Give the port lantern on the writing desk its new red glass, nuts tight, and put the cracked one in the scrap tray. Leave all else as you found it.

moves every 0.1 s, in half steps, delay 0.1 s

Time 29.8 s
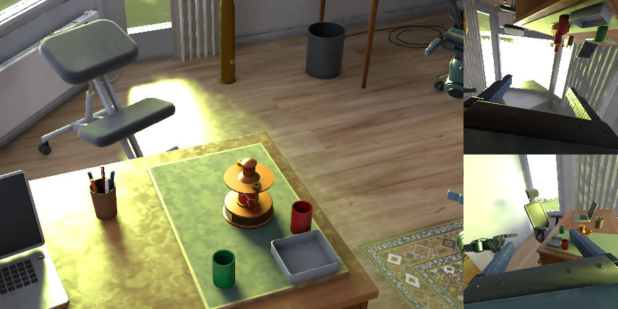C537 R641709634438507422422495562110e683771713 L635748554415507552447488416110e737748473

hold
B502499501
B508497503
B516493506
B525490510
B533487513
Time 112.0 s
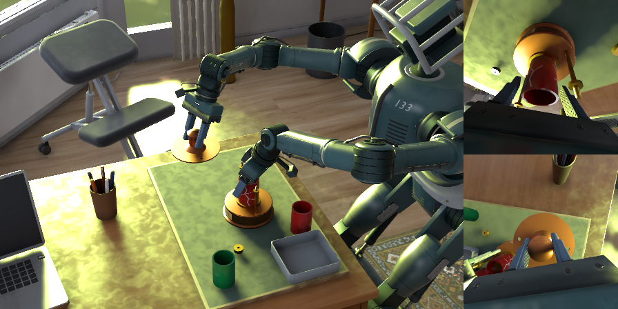C537 R472762611472592472431501573041e524734688 L510788594465591521447499415078e579716531

hold
hold
hold
hold
hold
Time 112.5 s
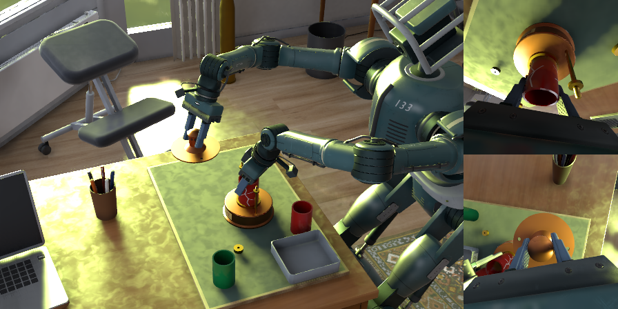C537 R472762611472592472431501573041e524734688 L510788594465591521447499415055e579716531

L500496500
L500482500500500500494
L500464500
L504436501
L510416507500498500500
L539430522500490500500
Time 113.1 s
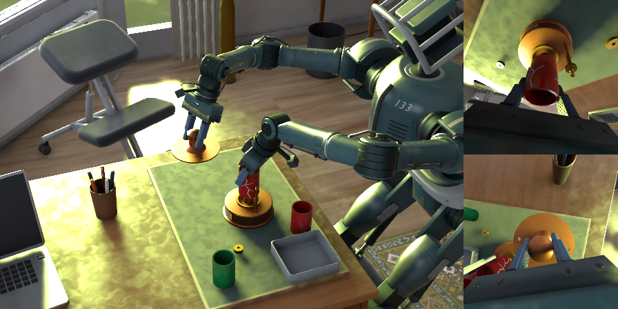C537 R472762611472592472431501573041e524734688 L510777594465591521447499415055e580713530

L568454529499484498500
L578476490499482498500e542452479
L575490446501480498500e561466452
L571500419501480498500e570482436
L569502412499482498500e574494435
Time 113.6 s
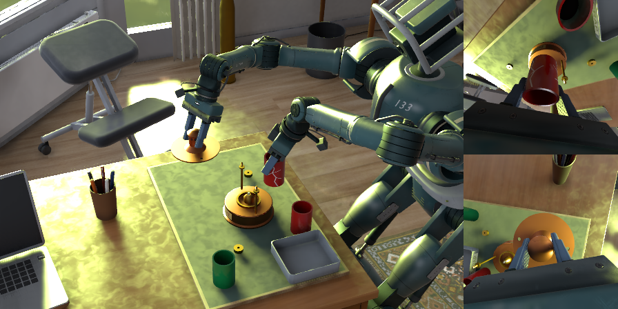C537 R472762611472592472431501573041e524734688 L528768590463592515462500408055e590700525

L567502412499482498500e580500437
L565502411500482500500e585506440
L563502410500480500500
L561508410498480499500
L545526407498478499500
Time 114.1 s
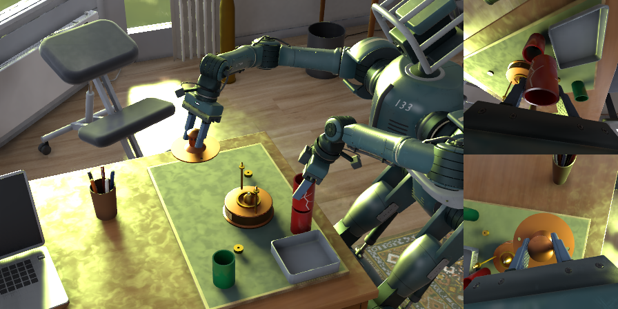C537 R472762611472592472431501573041e524734688 L546768566461592508479499402055e613701508

L524546409500476500500
L499560427500478500500e528536477
L482562449499482502500e499524491
L478546468499488502500
L484528483500494500500
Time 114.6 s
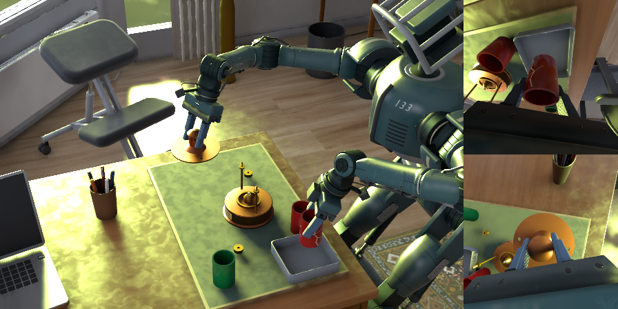C537 R472762611472592472431501573041e524734688 L548782547459591500498499400055e625711499

L490514491
L495508496499498502500e497512497
hold
L500500500500500500500
hold
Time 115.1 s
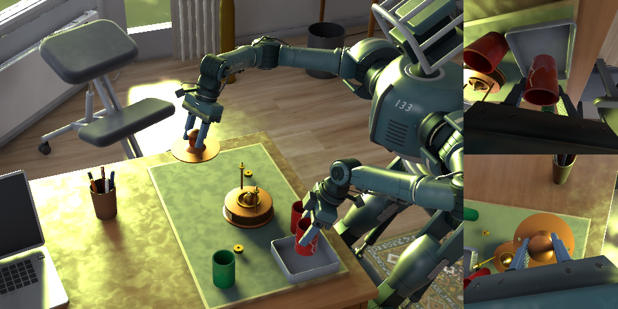C537 R472762611472592472431501573041e524734688 L546785545459591499500499400055e623713499

hold
L500512500
L500528500
L502542501
L502546501
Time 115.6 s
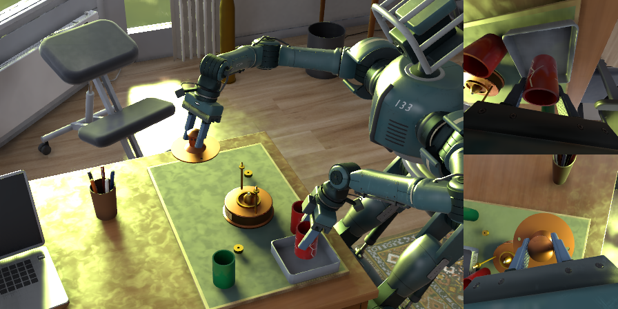C537 R472762611472592472431501573041e524734688 L546789545459591499500499400055e622715499

L502538501e491530495
L500522500501500498523e495528494
L500510500
L500502500
hold
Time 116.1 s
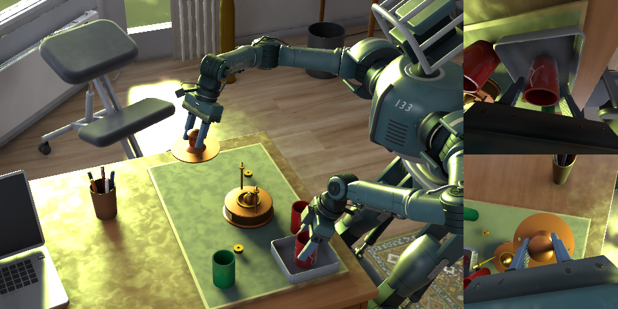C537 R472762611472592472431501573041e524734688 L546797545460591500500499400070e620721498

hold
hold
L500496500
L504482499
L508464500
L513444504500506500500
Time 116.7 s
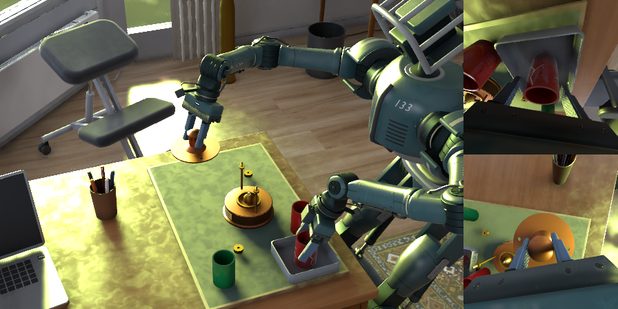C537 R472762611472592472431501573041e524734688 L546795545460591500500500400078e621720497

L515434513501512498504
L512456531499520498500
L507486552497530495500e478478510
L504500562499534496500
L504500562499534496500
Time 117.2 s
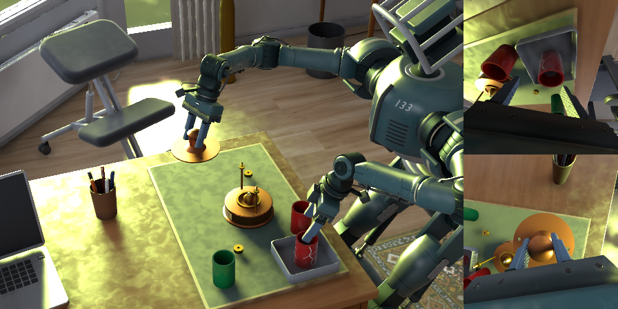C537 R472762611472592472431501573041e524734688 L549783552462592505485499401082e623715498

L507500561501534498500
L505498560501534498500
L505498554501530498500
L503500545502524501500
L503500530502516501500e484494510
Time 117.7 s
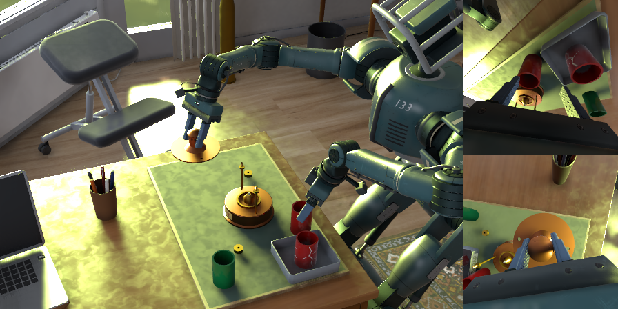C537 R472762611472592472431501573041e524734688 L551783568468593516454499411082e613713502

L501498517500510500500
L499498510500506500500
L501500504
hold
L500500500
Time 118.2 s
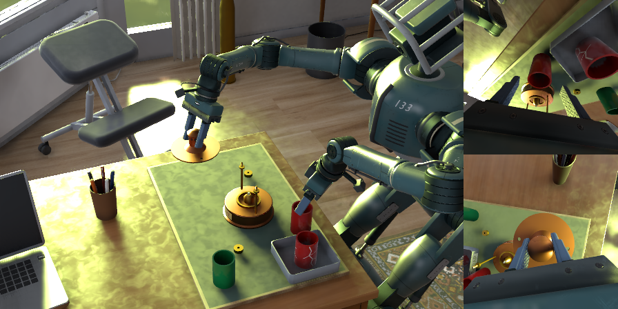C537 R472762611472592472431501573041e524734688 L551783573469593520446500416082e611712504

hold
hold
L494516505
L489534509
L484548512
L481552513
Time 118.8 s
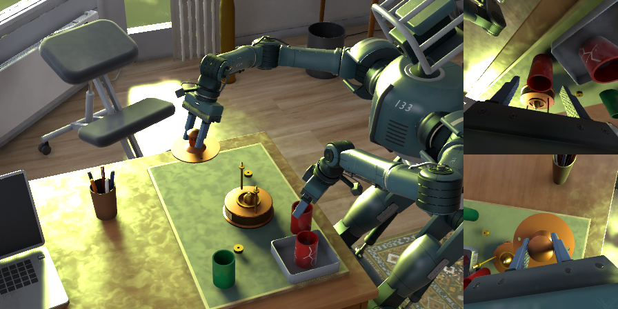C537 R472762611472592472431501573041e524734688 L549788575469593520446500416082e608714504

L481548513
L486538510
L493522504
hold
hold
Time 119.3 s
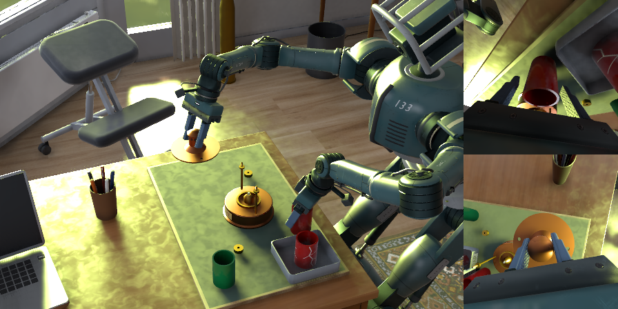C537 R472762611472592472431501573041e524734688 L546798577469593520446500416082e600719507

L502498501500502500469
Le499492502
hold
hold
hold
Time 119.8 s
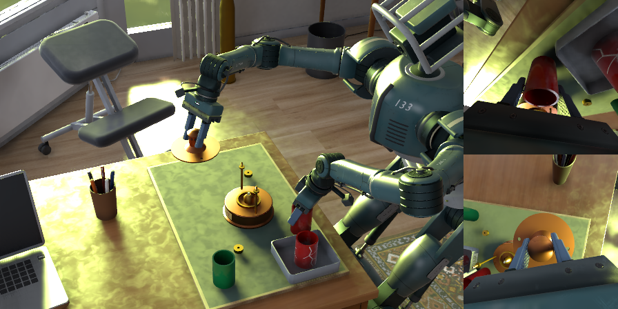C537 R472762611472592472431501573041e524734688 L546798577469593520445500416056e600718507

hold
L500498500
L498480501500500500493
L493458508500498500504
L478440531
L460430555
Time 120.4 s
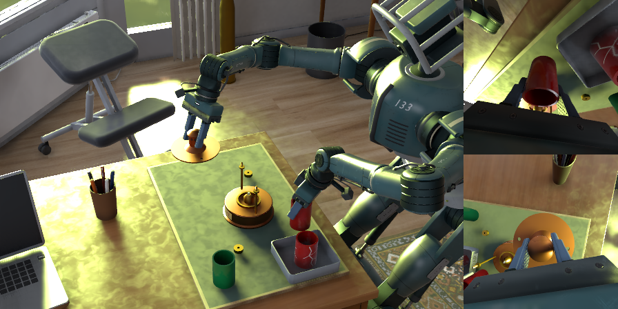C537 R472762611472592472431501573041e524734688 L545792579469593520446500416056e601716508

L449430566e452460554
L443434564e453466559
L430440552e456480556
L417450538e457492552
L413468517
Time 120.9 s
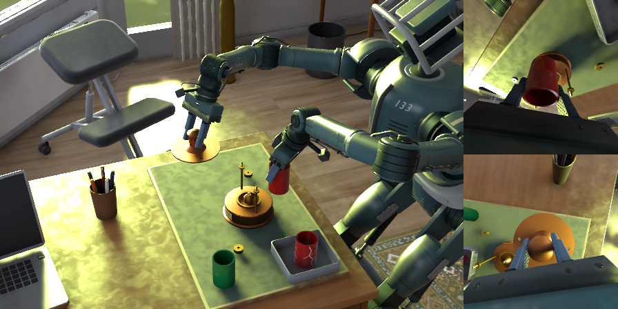C537 R472762611472592472431501573041e524734688 L528774594470593519446500416056e589708522

L416484500
L437492493
L462496493
L481498494
L490500497
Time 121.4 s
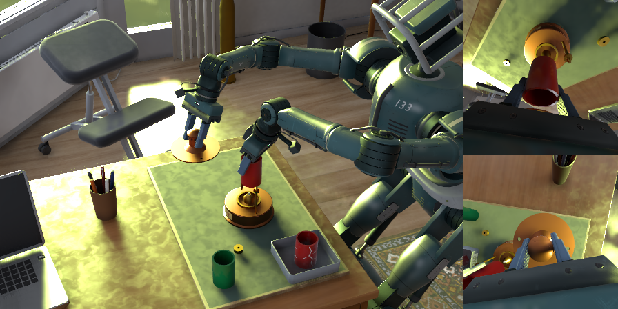C537 R472762611472592472431501573041e524734688 L511771595470593519446500416056e581711531

L496500499
hold
hold
L500514500
L498532499
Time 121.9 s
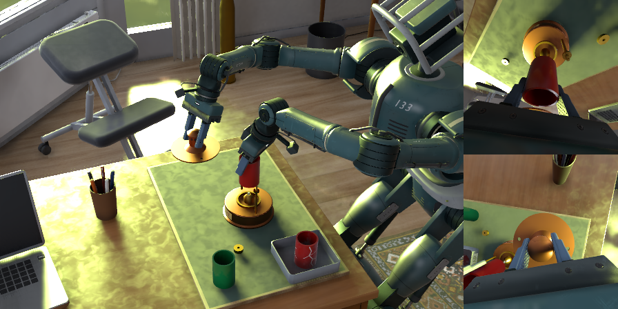C537 R472762611472592472431501573041e524734688 L510771594469593519446500416056e580711531

L498554499499500502500
L501564498
L501550498
L500532500
L502522501
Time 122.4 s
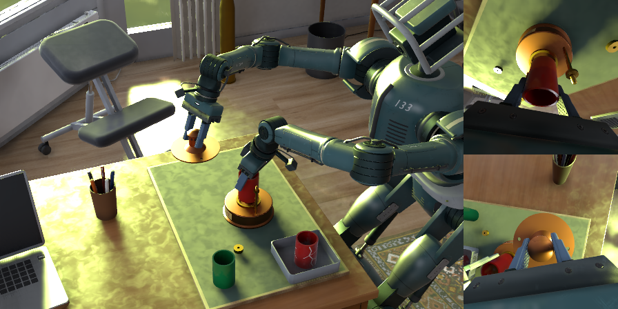C537 R472762611472592472431501573041e524734688 L510784594468593519446499416056e578717531

L500516500
L500510500
L500506500
hold
hold
L500502500500500500520
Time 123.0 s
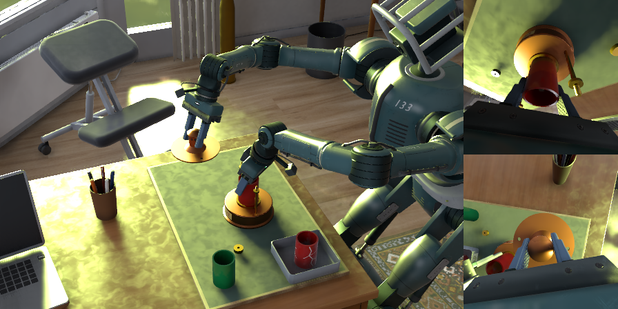C537 R472762611472592472431501573041e524734688 L510788594468593519446499416056e578719531

hold
hold
hold
hold
hold
L502488499
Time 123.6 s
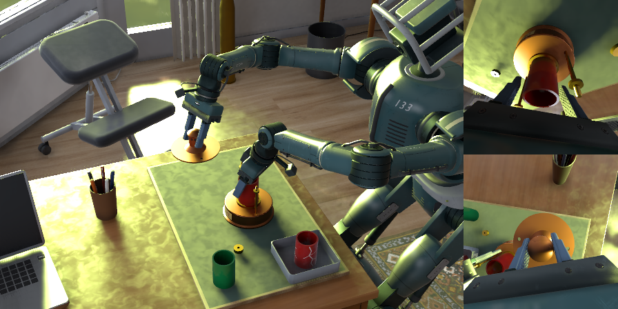C537 R472762611472592472431501573041e524734688 L510788594468593519446499416076e578719531

L510470495
L514450488501496498500e518468489
L517434478501492496500e526460485
Re500494500 L513442472504484493500
L502472465505474489500
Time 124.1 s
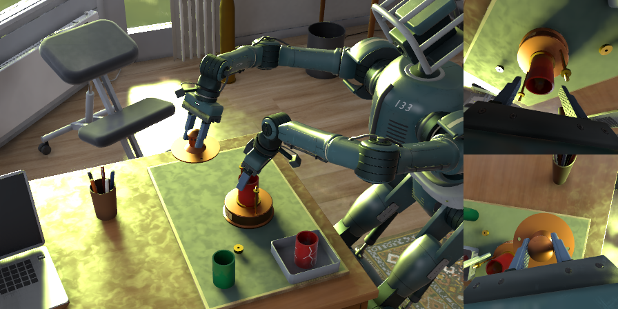C537 R472762611472592472431501573041e524734688 L513778591469593519449500414076e581713528

L493494460504468487500
L491502460504468487500
L493502460506468487500
L493502460504466487500
L493500460503466489462
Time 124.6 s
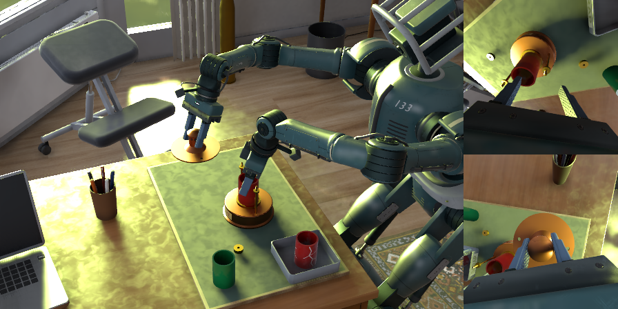C537 R472762611472592472431501573041e524733688 L512775581475596515476509403076e584712526

L493500462503466489500
L493504462503466489500
L492510464502466488500
L493514467502466488500
L494520471501466490500
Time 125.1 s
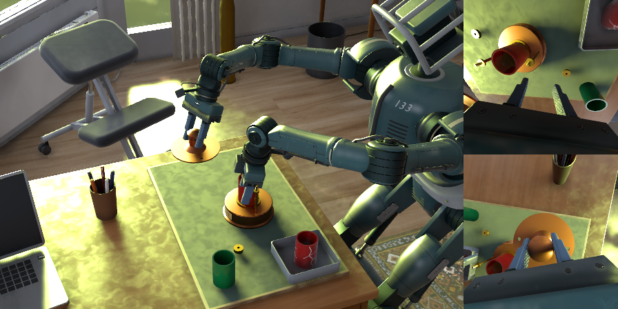C537 R472762611472592472431501573041e524733688 L510776570482598511510513401045e583712526

L496526474501466490500
L497528476499466489500
L497530476499466491500
L497532476499466491500
R510500495 L497534476499466491500
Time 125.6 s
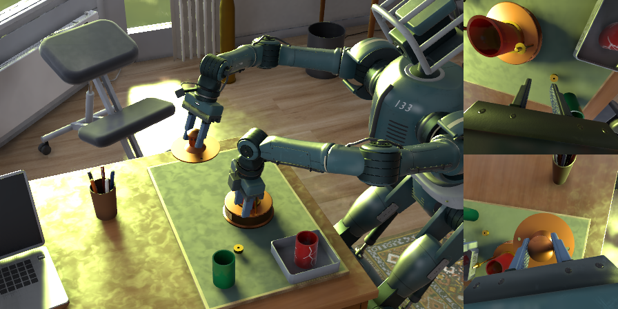C537 R472762611472592472431501573041e524733688 L508783563489599506543510410038e581715527

R527500485 L496534478499466491500
R554502473 L496532478499464491500
R579502459 L497532476498464493500
R594502451 L496530478498466493500e490506514
R599502449 L496528480498470493500e487510515
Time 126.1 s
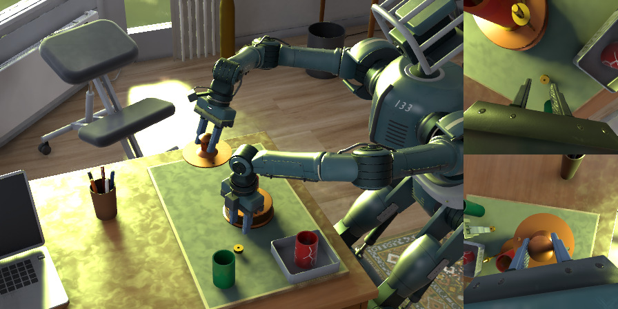C537 R483763605472592472431501573041e524734688 L507792557496600502571504430038e578720530

R594504451 L496522484497476495500
R587504453 L499516489497484497500
R567506464 L500506494498492499500
R540510479 L501502498498496499500
R519514491 L501502498
